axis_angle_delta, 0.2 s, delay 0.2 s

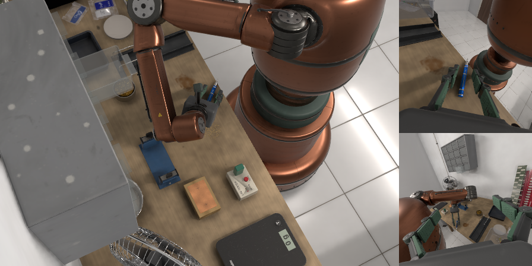R 425 -72 482, 3 97 -23, 100 -2 3, 138. L 252 268 27, -2 -80 -60, -100 3 0, 40. Camera 96 1083 1514, 9 -41 -91, -95 -32 5

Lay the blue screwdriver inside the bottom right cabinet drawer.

right position: 0.0 0.0 0.0; rotation: 0.69 -0.58 -0.43 0.1
left position: 0.1 -0.1 -0.3; rotation: 0.40 -0.52 0.76 0.3; gripper: 0.0
